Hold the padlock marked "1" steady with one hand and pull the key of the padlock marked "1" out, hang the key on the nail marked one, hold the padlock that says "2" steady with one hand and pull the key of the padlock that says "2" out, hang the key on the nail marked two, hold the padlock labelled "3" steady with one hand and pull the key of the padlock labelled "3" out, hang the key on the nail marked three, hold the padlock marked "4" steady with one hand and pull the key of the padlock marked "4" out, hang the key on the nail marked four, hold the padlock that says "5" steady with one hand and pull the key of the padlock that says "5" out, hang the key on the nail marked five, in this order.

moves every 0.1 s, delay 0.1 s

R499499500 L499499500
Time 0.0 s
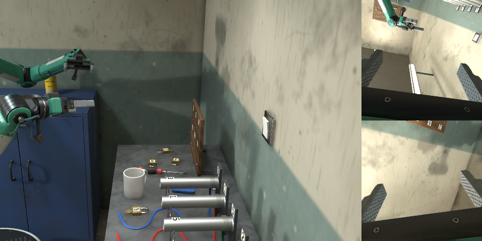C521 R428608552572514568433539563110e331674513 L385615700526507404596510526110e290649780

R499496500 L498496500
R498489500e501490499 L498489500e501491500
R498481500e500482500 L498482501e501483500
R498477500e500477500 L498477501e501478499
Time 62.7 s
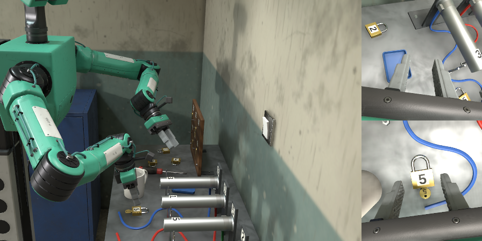C521 R472692545528596505517500401054e434619455 L501658586559565453454480414033e465616706

L496499497
hold
L499499501
hold
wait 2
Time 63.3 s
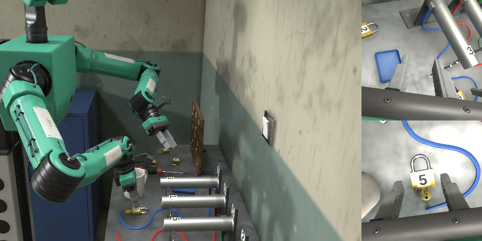C521 R472693546528596505516500401054e434620456 L500657584558564450451478415033e465617705

L500499502
hold
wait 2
R501505501
R503513501500499500500
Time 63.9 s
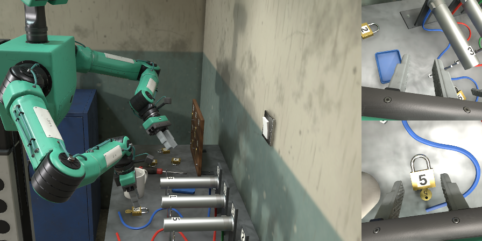C521 R472694546528596505516500401054e434620456 L500657585558564450451478415033e465617705

R504519502
R504520501
R502515502
R501508501500500500460
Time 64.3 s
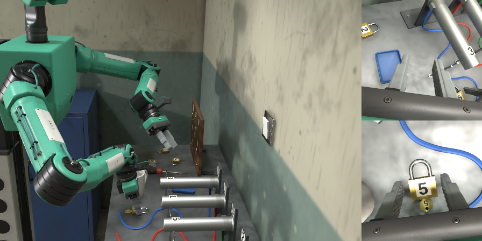C521 R474702546528596505516500401054e435623457 L500657585558564450451478415033e465617705

R500502501500500500460
R499500500500500500460
R499500500500500500490
R499500500500500500490
R499500501500500500490
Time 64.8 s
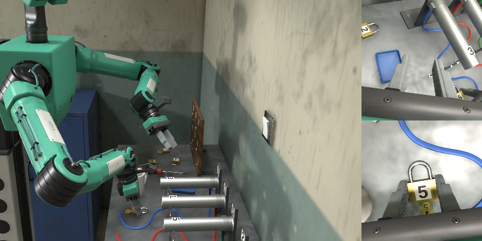C521 R474703546528596505517500401039e435624458 L500657585558564450451478415033e465617705

R499499501
R499496501
R499491501
R500482502501501502500 L498498500
R500474503503502505500 L496496499
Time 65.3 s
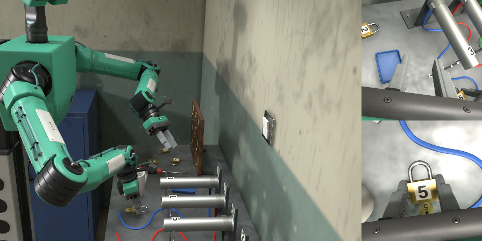C521 R474700546527596505516501401039e435623457 L500657585558564450451478415033e465617705

R501472506506505510500 L491488496
R502474510508508516500e510486501 L485479493
R504472513510511521500e514487504 L476468488
R505468515511512525500e515489506 L469459483
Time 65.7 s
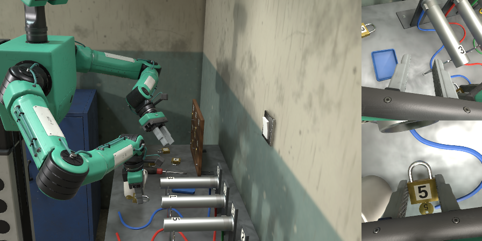C521 R475689550507599514504514401039e438617457 L494649581558564450451478415033e468614701

R504467515511512527500e515494509 L468457482
R503467515509512528500e517496511 L471461484
R504468516507512528500e520497514 L478473489
R505468516506512529500e520500516 L486483494
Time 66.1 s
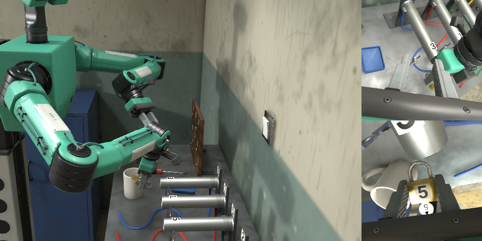C521 R477677555476593527482523404039e442615460 L484635575558564450451478416033e472608694

R505469516505511530500 L494491498
R504470515503510530500
R504470514501509530500 L499499501
R505471513501508530500
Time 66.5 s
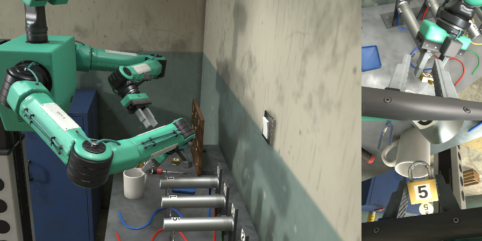C521 R480663562441571538456512411039e452616469 L482632574558564450451478415033e474605690

R505472513500506531500
R505473513499505531500
R505476513498503528500
R505480511497502524500
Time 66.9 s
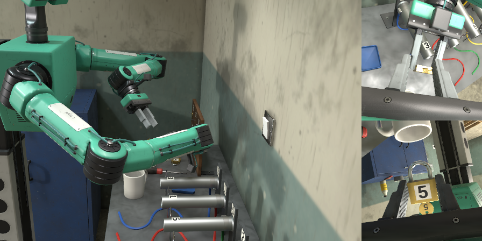C521 R482653566421544543449492414039e458619477 L482632574558564450451479415033e474605690

R503485507498501517500e511501515
R501490504499501510500
R500495502500500505500
R499498502500500502500
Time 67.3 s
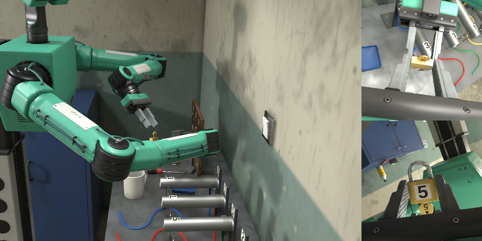C521 R484648568414527543451479415039e462620483 L482632574558564450451478415033e474605690

hold
hold
L501506497498499499500
L504512492497499498500
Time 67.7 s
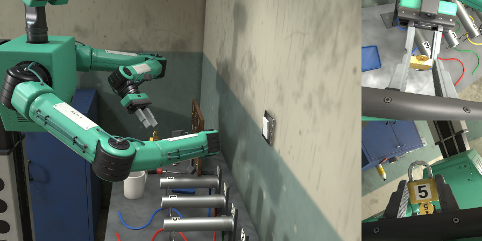C521 R484648569414526543451478415039e462620483 L482632574559564450451478415033e474605690

L505513491498499498500
L506510493
L503507495
L501503498
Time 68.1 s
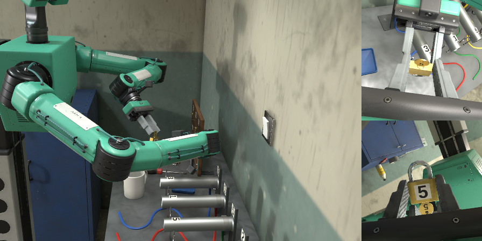C521 R484648569414526543451478415039e462620483 L485638570560561449452477415033e474610688

hold
hold
L499499501500500500467
hold
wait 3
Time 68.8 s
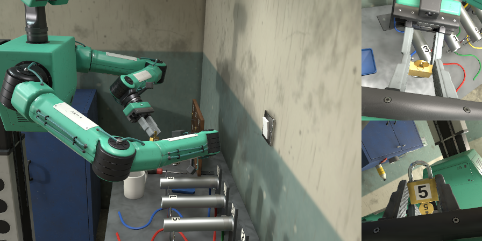C521 R484648569414526543451478415039e462620483 L485638569560561449452477415033e474610687

hold
hold
hold
hold
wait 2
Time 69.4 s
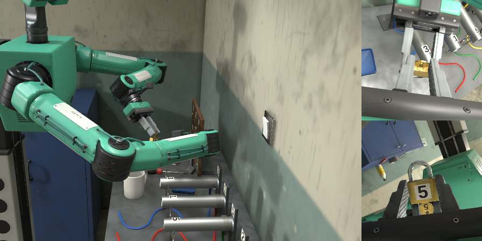C521 R484648569414526543451478415039e462620483 L485638570560561449452477415021e474610687

hold
L498499501
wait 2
L498496501
L499492502
L500485504
L500480505
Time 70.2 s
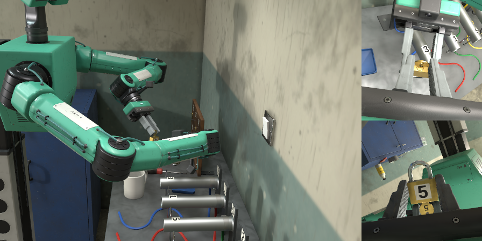C521 R484647569414526543451479415039e462620483 L485636570560562449452477415021e474609687

L500482505
L499488503
L499494501
hold
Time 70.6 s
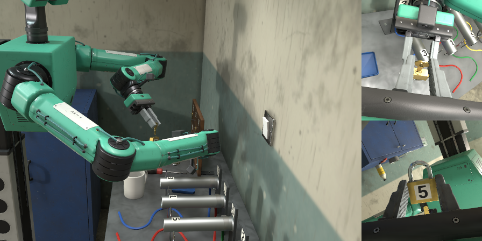C521 R484648569414526543451478415039e462620483 L485631571560561449452477415021e474605688

hold
hold
R498501500500500497500 L499490503
R497504498501500493500 L500482507500499500500
R495509495502499486500 L503486517501498501500
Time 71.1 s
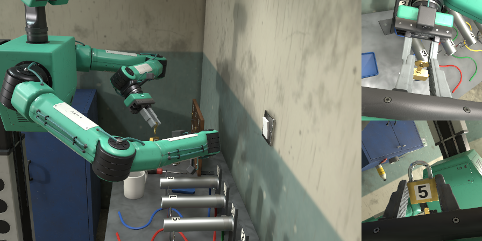C521 R484648569414528543451479415039e462620483 L485629571560561449452477415021e474604689

R493515493502499479500 L506498528501496501500
R492520491502498474500 L510513543501493502500
R492524490501496471500 L512524553502491503500
R492525489501494470500 L514530559503490503500
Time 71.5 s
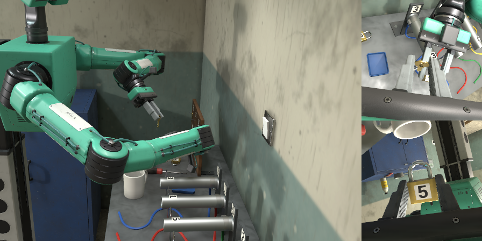C521 R481655565424549543449496414039e458619476 L488628582562563453457478413021e471603698

R493526488500493469500 L514531561503489503500
R493527487499492470500e483493481 L514533562502489503500
R493528487498491470500 L513532562502489502500
R494527487496490471500 L513533562503489502500
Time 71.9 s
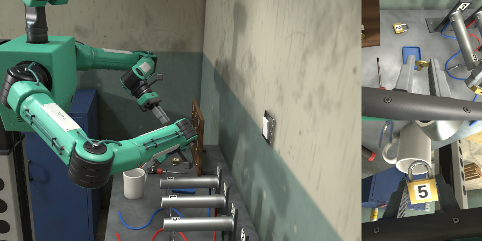C521 R479668559452580536463519409039e448616465 L495643610565568467474479406021e455609724

R494528487495489471500 L513533561503489502500
R494529487493488471500 L514533561502489502500
R494530486492488472500 L513533562502489501500
R494530486490488473500 L513533562502489501500
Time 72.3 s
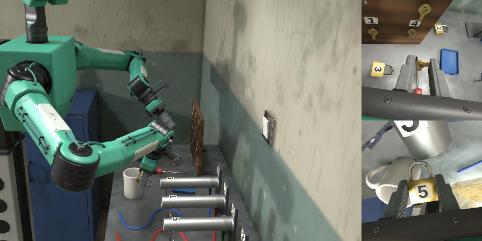C521 R476680554485596524488522403039e441616459 L500658636568571479489482402021e439612739

R495529486489487474500 L513533561503489501500e469499523
R495527487489488477500 L513531557502489501500
R496524488490490480500 L514529552502490501500
R497519492493493486500 L516524541502492501500
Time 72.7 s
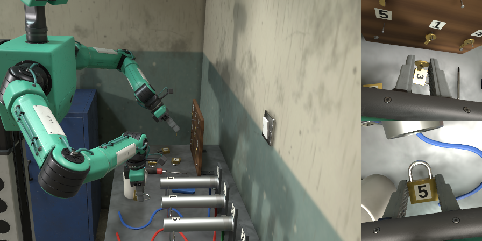C521 R475691549514598511509510401039e437619457 L505670658569572491503484401021e429612746

R498515495495496491500 L518517529501495500500
R499514497e502505503 L516510515
R499514499 L511505506
R499510500
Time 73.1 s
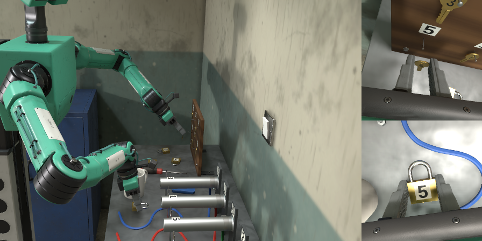C521 R474700546528596505517500401039e436623457 L513678671569573497511485402021e426613748

R498507500
R499504500 L499498500
R499501500500500499515
hold
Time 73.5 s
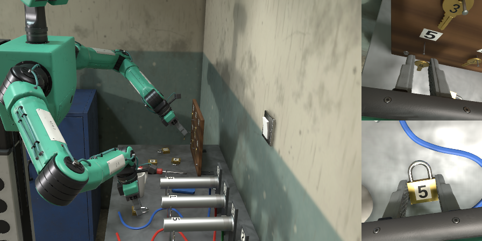C521 R474703547527596505517500401039e436624458 L514678672569572497511485402021e426613748

R499500499
hold
R499499499
R498494500
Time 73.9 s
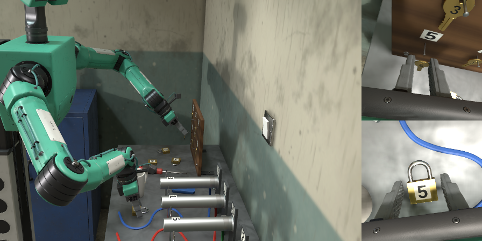C521 R474703546528596505517500401054e435624458 L514678672569572497511485402021e426613748

R498485500
R498467499
R498452499
R499450499e502477494
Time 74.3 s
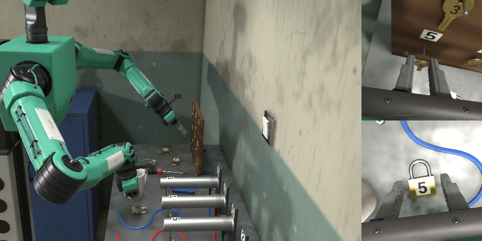C521 R474694546528596505517500401054e435619455 L514678672569572497511485402021e426613748

R501458498e503478496
R502474499e502488498
Re501497500
hold
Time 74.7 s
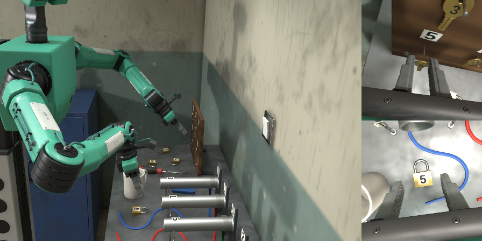C521 R474679546528596505517500401054e435613454 L514678672569572497511485402021e426613748

hold
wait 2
L499499499
hold
L499499499
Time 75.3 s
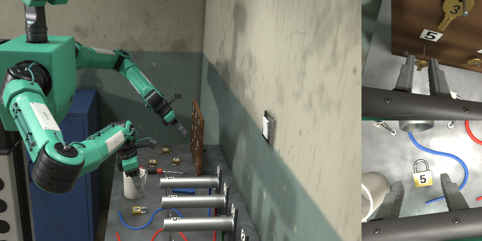C521 R474679546528596505517500401054e435613454 L514678672569572497511485402021e426613747

hold
hold
L503499500
L507499500
hold
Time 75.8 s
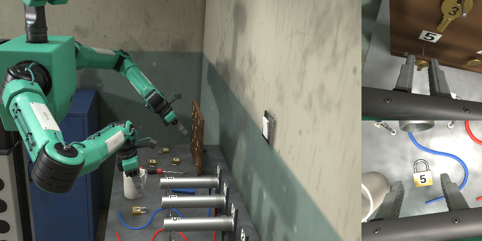C521 R474679546528596505517500401054e435613454 L515678671569572497511485402021e426613747

L501499500
hold
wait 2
L500499500
L500500501
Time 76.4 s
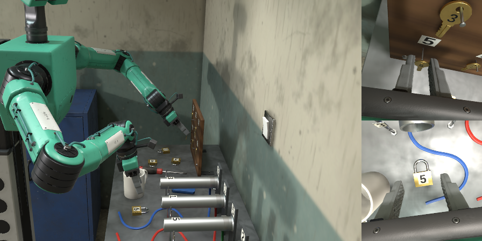C521 R474679546528596505517500401054e435613454 L516678671569572497511485402021e427613747

hold
L500499500
hold
L500499500
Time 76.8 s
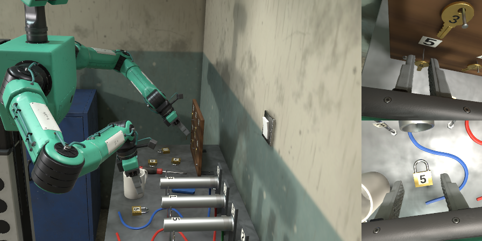C521 R474679546528596505517500401054e435613454 L516678672569572497511485402021e427613747

L500499500
L500499500
L501499500
L502500500
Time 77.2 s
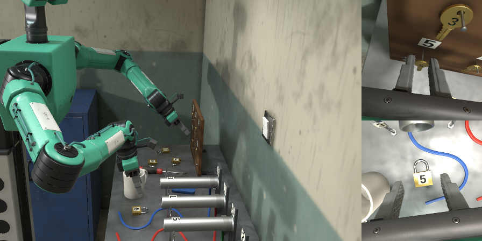C521 R474679546528596505517500401054e435613454 L517678672569572497511486402021e427613747

L503500500
L503500500
L502499501
L501499501
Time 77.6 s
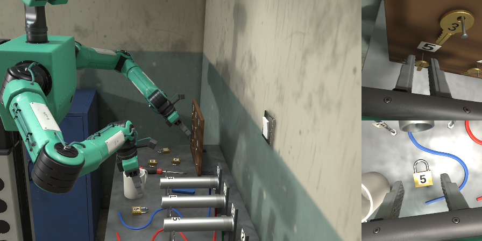C521 R474679546528596505517500401054e435613454 L518679672569573497511485402021e428614746

hold
hold
hold
L499499500501500500512
hold
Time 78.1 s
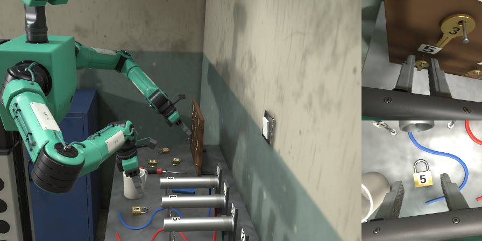C521 R474679546528596505517500401054e435613454 L519679672569572497511486402021e428613746

hold
hold
hold
hold
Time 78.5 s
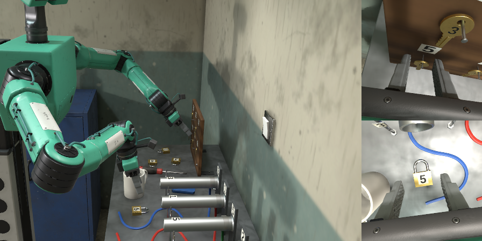C521 R474679546528596505517500401054e435613454 L519679672569573498511486402033e428613746

L498499499
L493498499
L485496499
L471490501
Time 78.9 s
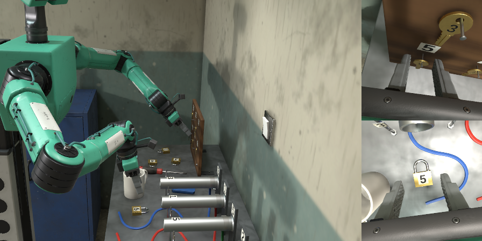C521 R474679546528596505517500401054e435613454 L518679672569573498511486402033e428613746

L459484503
L455478506
L458475509
L469479509
